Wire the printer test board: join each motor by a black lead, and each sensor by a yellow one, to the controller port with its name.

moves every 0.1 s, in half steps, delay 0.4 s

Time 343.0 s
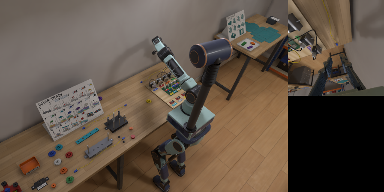C545 R579811693551577537440501580032e551731583

R507526505
R503516503
R500508500
hold
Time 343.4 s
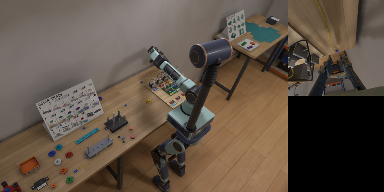C545 R578828695557571542440501580032e546747584

hold
hold
hold
hold
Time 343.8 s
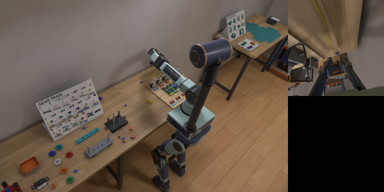C545 R579832696557571542440500580032e547750585

hold
R501500499
hold
R501500499
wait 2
R505506506500496500500
R515512514500490500500
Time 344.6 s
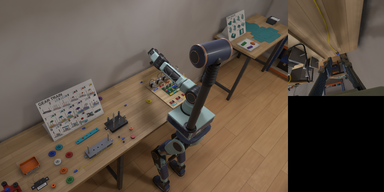C545 R579832696557571542441500580032e547750585

R530524527500484500500
R538530536501480501500
R536534532501484501500
R525532526503488500500
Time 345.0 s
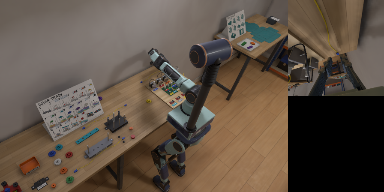C545 R580833696556571543439500579032e548750585

R517528519501492499500
R512524513
R507516507
R504512504
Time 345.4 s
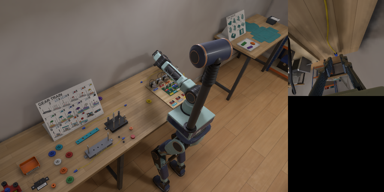C545 R588839703550571550430500571032e553752589

hold
R504512504500500503490
R504512504500500503490
R503512503500500500490
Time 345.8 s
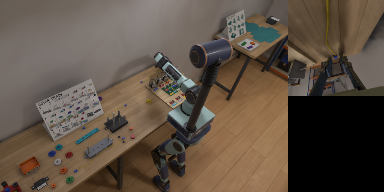C545 R589843705550570551428500569032e554755590

R498512504501500501477
hold
hold
hold
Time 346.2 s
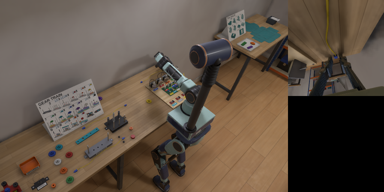C545 R590843705550571551428500570021e555755591

hold
hold
hold
R497502500
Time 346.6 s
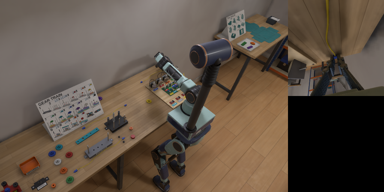C545 R591843705550570551429500570011e555755591

R496494498500500500500
R493486495
R492476491500500500500
R487470485499498501500
R479464479
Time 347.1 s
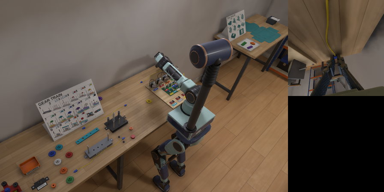C545 R590843705549570551428500570011e555754591

R469454471499496501500
R464446465497496503500e469442466
R457438458496496501500
R452432452496494501500
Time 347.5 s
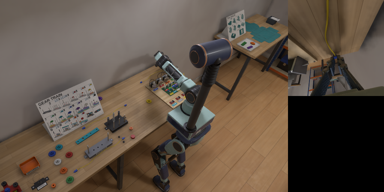C545 R588838703549571551428500569011e551747588

R444424443494492502500
R438420440494492502500
R433420437493492504500
R432420432493492504500
